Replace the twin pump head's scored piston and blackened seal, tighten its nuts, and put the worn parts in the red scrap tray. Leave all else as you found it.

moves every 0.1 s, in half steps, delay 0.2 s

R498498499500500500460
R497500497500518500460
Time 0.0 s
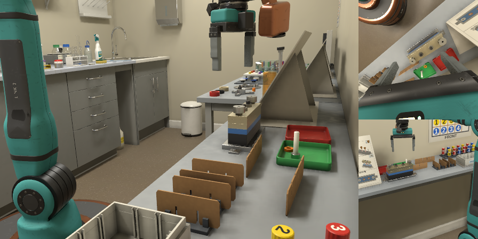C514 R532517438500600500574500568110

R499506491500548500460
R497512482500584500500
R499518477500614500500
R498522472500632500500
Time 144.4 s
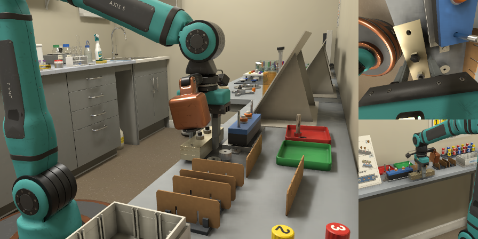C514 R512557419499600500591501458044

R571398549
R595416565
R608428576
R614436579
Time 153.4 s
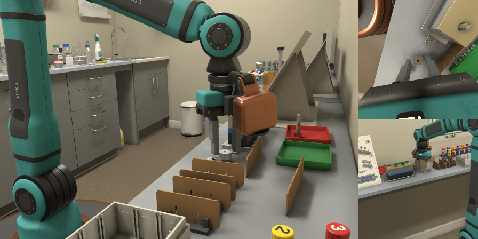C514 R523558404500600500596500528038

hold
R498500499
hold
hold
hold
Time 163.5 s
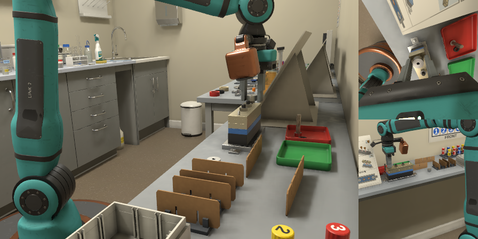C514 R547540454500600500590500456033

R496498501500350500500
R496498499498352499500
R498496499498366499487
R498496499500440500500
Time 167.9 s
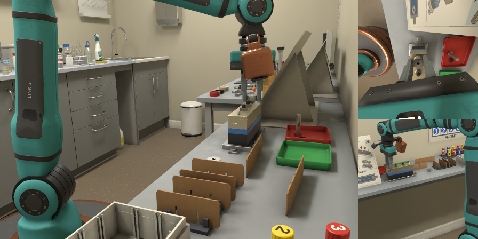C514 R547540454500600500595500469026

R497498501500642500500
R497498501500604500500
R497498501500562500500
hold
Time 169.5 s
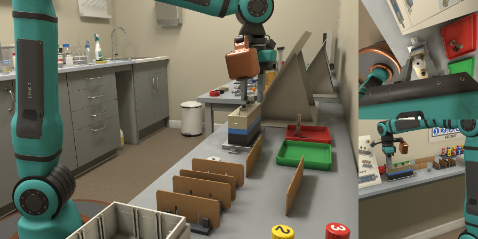C514 R547540454500600500590500456033

R498496499501352498500
R498496499498352499500
R497498501498366499487
R497498501498438499500
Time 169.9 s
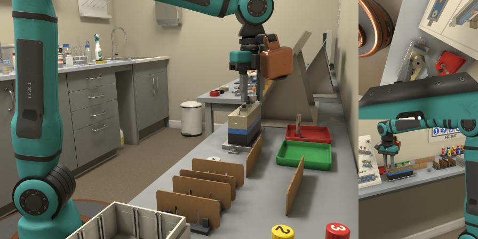C514 R547540454500600500594500534033

R497498501501526498500
R497498501501598498500
R497498501501634498500
R497498501500644500500
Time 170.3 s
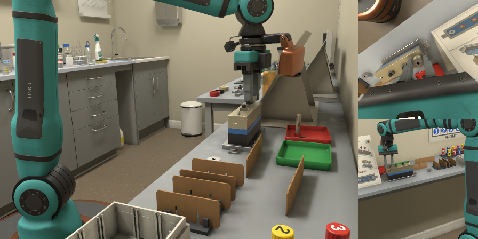C514 R547540454500600500569500572026

R497498501500648500500
R497498501500648500500
R497498501501650498500
R497498501501650498500
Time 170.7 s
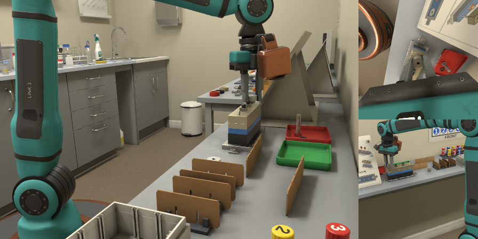C514 R547540454500600500600500509026

R497498501501650498500
R497498501503650499500
R497498501502642501500
R498498499502604501500
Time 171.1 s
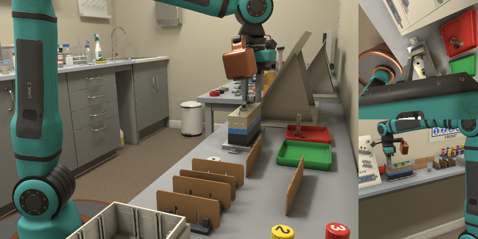C514 R547540454500600500576500435026

R498498499500562500500
hold
hold
hold
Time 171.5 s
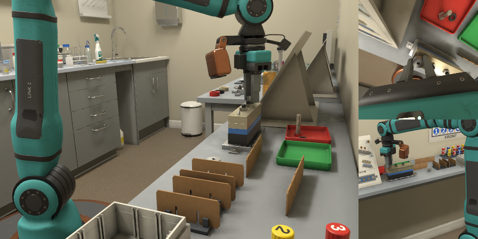C514 R547540454500600500524500403026

hold
R497498501500456500510
R497498501500412500507
R497498501500374500500
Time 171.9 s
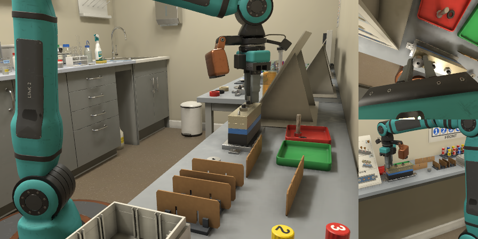C514 R547540454500600500520500402026

R498498499500358500500
R498498499500352500500
R498498499500350500500
R497496501500350500500
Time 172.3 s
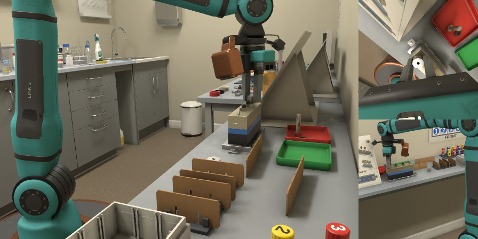C514 R547540454500600500566500425026

R497496501500352500500
R497496501500352500500
R498498499501352498500
R498498499501352498500
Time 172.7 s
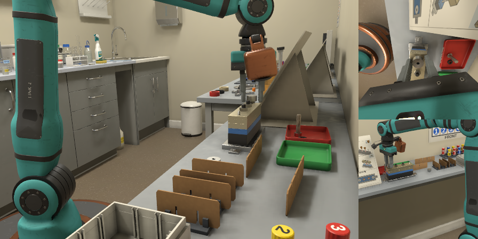C514 R547540454500600500600500495033

R498496499501366498487
R497496501498438499500
R497496501500524500500
R497496501500596500500
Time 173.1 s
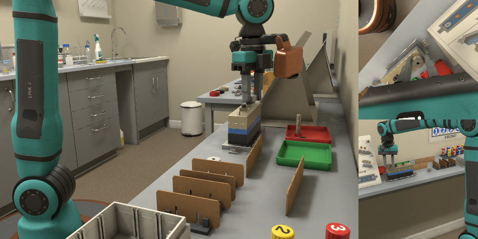C514 R547540454500600500575500567029

R497496501501634498500
R497496501500646500500
R497496501500650500500
R497496501500650500500
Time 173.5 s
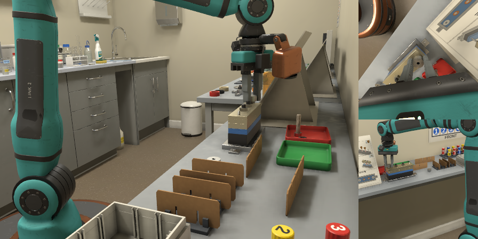C514 R547540454500600500588500547026

R497496501500650500500
R497496501500650500500
R497496501500652500500
R497496501500652500500
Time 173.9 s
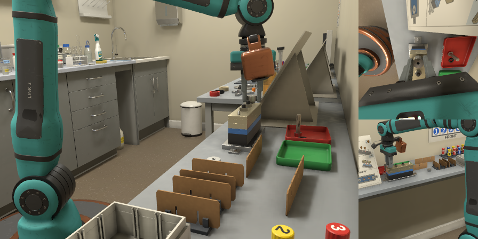C514 R547540454500600500595500470026

R497496501500644500500
R497496501500606500500
R500496500500562500500
hold
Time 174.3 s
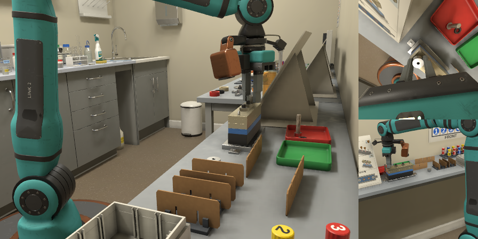C514 R547540454500600500546500411026

hold
hold
hold
R498498499
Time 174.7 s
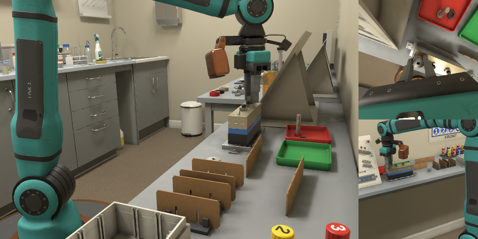C514 R547540454500600500520500402026

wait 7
R498498499500492500510
R498496499501456498507
R497496501501414498500
R497496501501378498500
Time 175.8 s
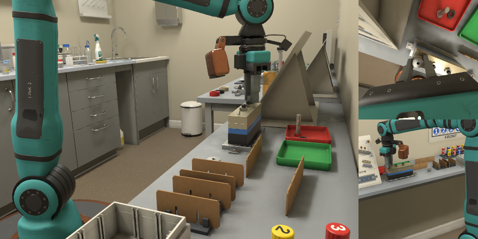C514 R547540454500600500520500402036

R497496501500360500500
R498498499498354499500
R498498499498352499500
R497498501498350499500
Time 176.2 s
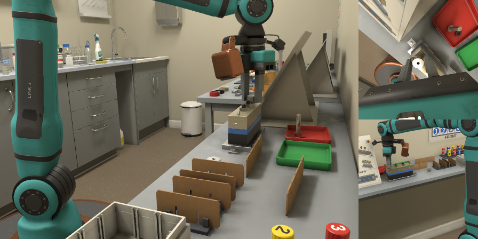C514 R547540454500600500566500425033

R497496501500350500500
R497496501500350500500
R496496499500352500500
R496498499501352498500
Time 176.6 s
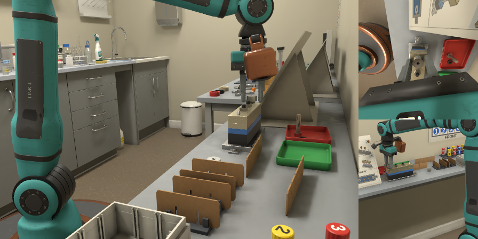C514 R547540454500600500600500495033

R496498499501366498487
R497498501501440498500
R497498501500526500500
R497496501500598500500
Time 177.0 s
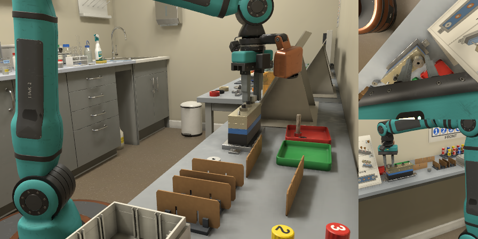C514 R547540454500600500574500567033

R497496501500632500500
R498496499500644500500
R498498499500648500500
R498496499500648500500
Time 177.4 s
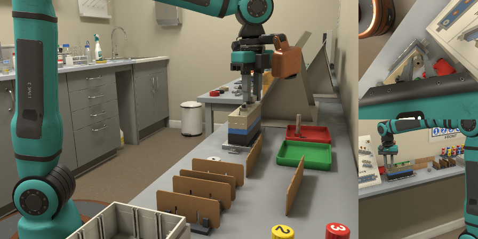C514 R547540454500600500589500546026

R498496499500648500500
R497496501500648500500
R497496501500650500500
R497496501500650500500
